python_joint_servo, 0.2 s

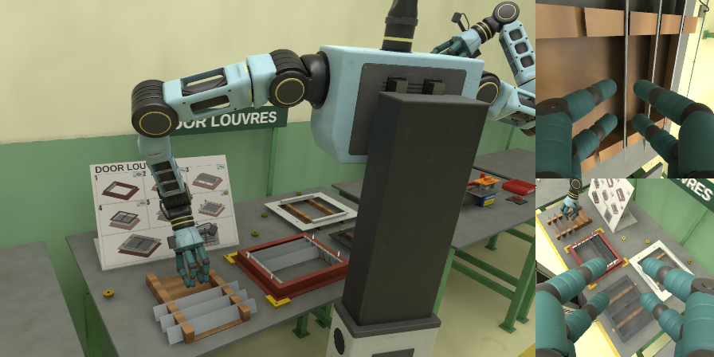R joints 7 72 44 115 132 -105 60, 326 -307 617, 20 73 -65, 96 -27 -1, 30, tips 19 -23 131, 19 23 131, -19 23 131, -19 -23 131. L joints 23 77 -84 93 93 -61 28, 137 398 59, -53 -20 -82, -77 -28 57, 14, tips 18 15 131, 19 -15 131, -19 -15 131, -19 15 131. Torso joints 894. Base. Camera -759 504 685, 90 -27 -35, -26 -96 9
right.servo_j([0.116, 1.254, 0.762, 2.002, 2.311, -1.834, 1.039])
right.gripper.move(0.030)
right.move_thumb(0.019, -0.023, 0.131)
right.move_index(0.019, 0.023, 0.131)
right.move_middle(-0.019, 0.023, 0.131)
right.move_ring(-0.019, -0.023, 0.131)
left.servo_j([0.397, 1.349, -1.460, 1.623, 1.630, -1.056, 0.489])
left.gripper.move(0.014)
left.move_thumb(0.018, 0.015, 0.131)
left.move_index(0.019, -0.015, 0.131)
left.move_middle(-0.019, -0.015, 0.131)
left.move_ring(-0.019, 0.015, 0.131)
torso.move(0.894)
base.move(0.000, 0.000, 0.000)

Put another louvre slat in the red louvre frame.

right.move_thumb(0.019, -0.023, 0.132)
left.servo_j([0.362, 1.303, -1.477, 1.564, 1.628, -1.018, 0.467])
left.gripper.move(0.013)
left.move_thumb(0.018, 0.015, 0.132)
left.move_middle(-0.019, -0.015, 0.132)
